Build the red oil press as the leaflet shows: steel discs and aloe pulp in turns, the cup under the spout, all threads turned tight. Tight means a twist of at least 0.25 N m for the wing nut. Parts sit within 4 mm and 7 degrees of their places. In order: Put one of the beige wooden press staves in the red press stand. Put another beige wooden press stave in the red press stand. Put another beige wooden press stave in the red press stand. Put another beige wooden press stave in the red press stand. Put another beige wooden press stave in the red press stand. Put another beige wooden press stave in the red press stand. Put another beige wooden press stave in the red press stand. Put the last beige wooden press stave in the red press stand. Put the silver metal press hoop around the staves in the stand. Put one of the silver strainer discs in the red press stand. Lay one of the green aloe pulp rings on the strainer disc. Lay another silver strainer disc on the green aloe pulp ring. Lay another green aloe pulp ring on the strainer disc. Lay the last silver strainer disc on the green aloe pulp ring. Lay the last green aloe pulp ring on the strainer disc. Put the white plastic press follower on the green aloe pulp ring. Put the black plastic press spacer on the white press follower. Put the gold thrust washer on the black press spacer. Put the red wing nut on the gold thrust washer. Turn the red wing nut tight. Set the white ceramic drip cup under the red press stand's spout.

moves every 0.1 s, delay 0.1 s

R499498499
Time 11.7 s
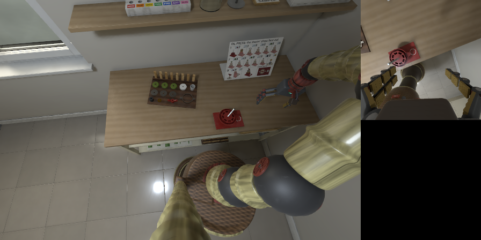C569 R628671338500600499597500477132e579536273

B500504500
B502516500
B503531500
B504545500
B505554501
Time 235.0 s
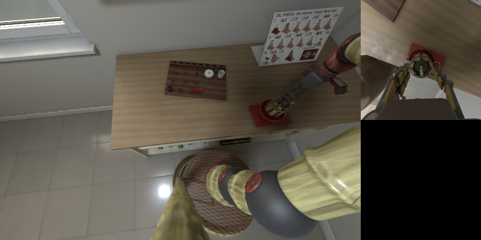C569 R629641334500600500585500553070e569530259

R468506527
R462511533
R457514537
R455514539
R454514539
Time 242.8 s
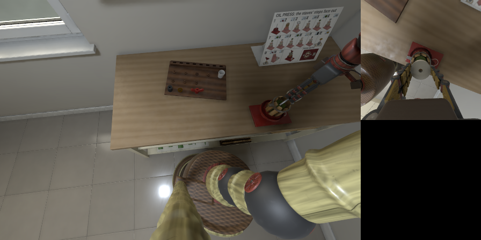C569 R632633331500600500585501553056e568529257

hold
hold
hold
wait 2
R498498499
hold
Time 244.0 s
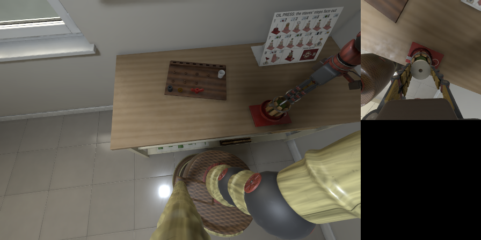C569 R632633331500600500585500552056e568529257

R500507499
R500507500
R500506499
R499504499
R499502499
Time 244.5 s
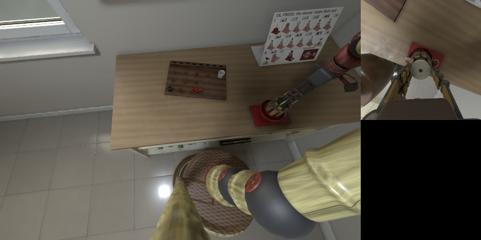C569 R632637331500600500585501553056e569530258

hold
hold
hold
R499503499
R499509499
R499517499
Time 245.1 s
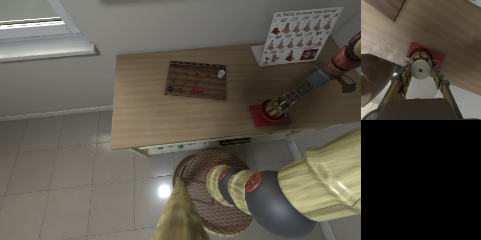C569 R632640331500600500585501552056e570530258

R499522499
R499520498
R499514498500500500513
hold
R499501499
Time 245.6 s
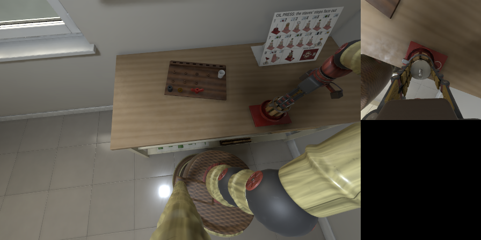C569 R632648331499600499585501553056e572532261

hold
hold
hold
hold
hold
R499493499
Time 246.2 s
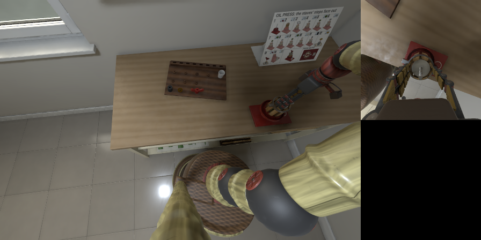C569 R632648331499600499585501553069e572532261

R499487499
R497476500
R493469501500500500476
R484468504
R473475507
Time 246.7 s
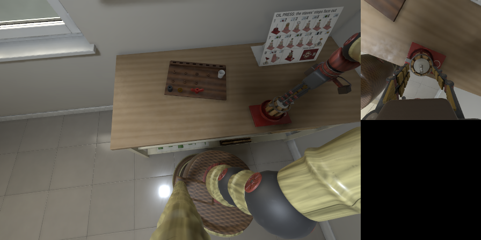C569 R629637332500600500585501552069e568529257

R460488512
R450501514
R443510516
R440513517
R438514517
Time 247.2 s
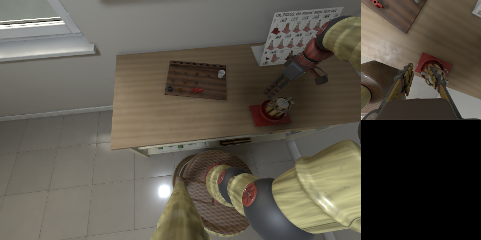C569 R604638340501600499585500552045e561528254

R438515517
R439515517
R439515517
R439515517
R439515517
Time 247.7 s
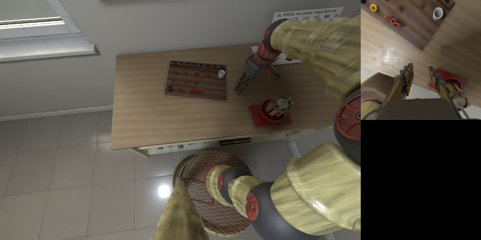C569 R576645348501600499585500552045e557529257

R440515517
R440515517
R440515517
R439515517
R440515517
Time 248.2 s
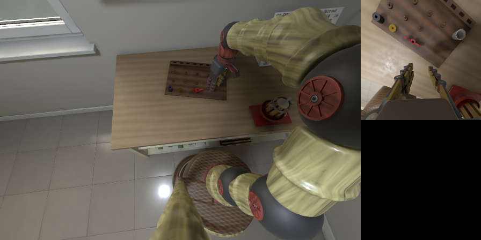C569 R545653357501600499585500552045e551531266

R440515517
R440515517
R440515517
R440515517
R440515517
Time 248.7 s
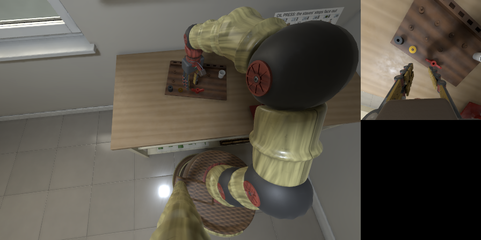C569 R514661366501600499585500553045e541537279

R444514516
R451513514
R463514510
R475515507
R487514503
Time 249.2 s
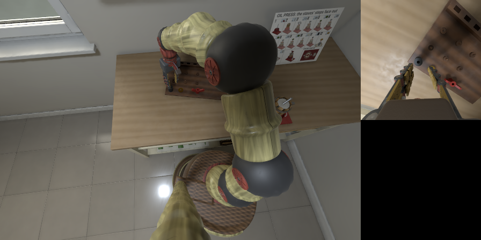C569 R490669373501600499585500553045e528545291

R496511501
R500506500
R501501499
hold
hold
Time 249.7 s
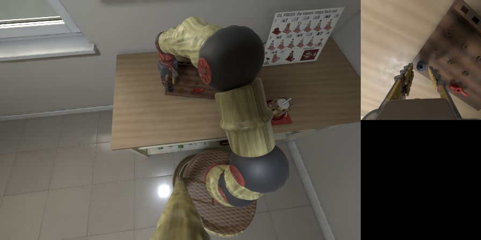C569 R487673374500600500585500553045e525548294

hold
hold
R502498499
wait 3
R501503499
R501508499
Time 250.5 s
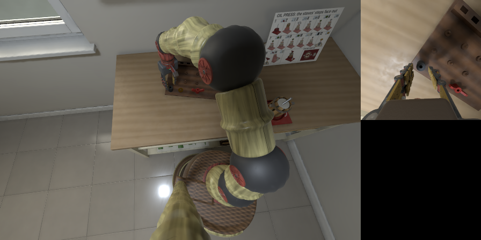C569 R488673374500600500585500553045e526548294

R501515499
R501518499
R501517498
R501511498
R501505498
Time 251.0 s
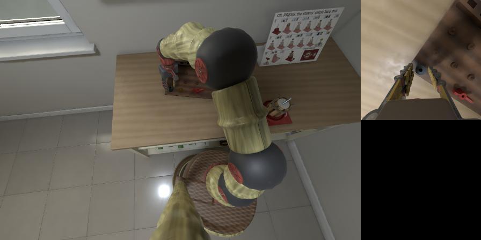C569 R488682374500600499585500553045e524552297

hold
hold
R500497499501500500476
hold
R501498499
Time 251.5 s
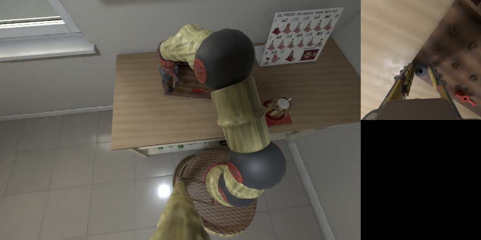C569 R488683374500600500585500553045e524552297

R501499499
hold
hold
hold
hold
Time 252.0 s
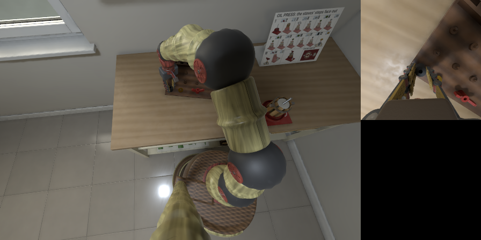C569 R488683374500600500585500553030e524552297

hold
hold
hold
hold
R501493499
R502487499
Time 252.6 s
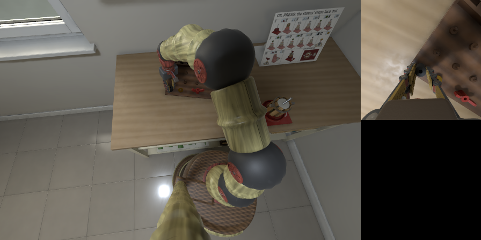C569 R488683374500600500585500553029e524552297

R506478497
R514473494
R528473491
R541477487
R551479484
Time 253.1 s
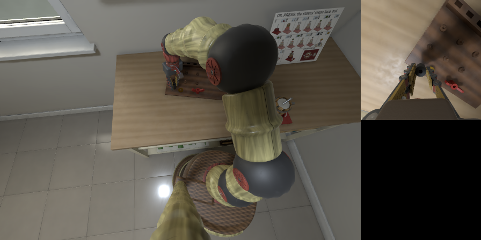C569 R498672371500600501585500553029e532544289

R557478482
R559477482
R560477481
R560477482
R560477482
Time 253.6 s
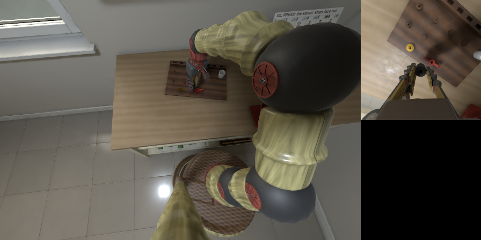C569 R524662363499600501585501552029e543537278

R560477482
R560478481
R560478481
R561478481
R561477482
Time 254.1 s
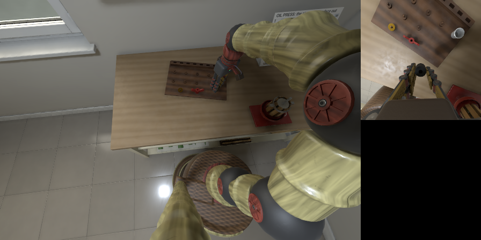C569 R557650353499600501585501553029e554530262

R561477482
R560477482
R560478481
R561478481
R562478481
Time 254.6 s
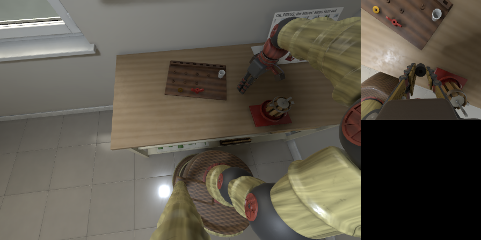C569 R587640344499600501585501553029e558528254

R561478481
R561478481
R560478482
R558479483
R551481484
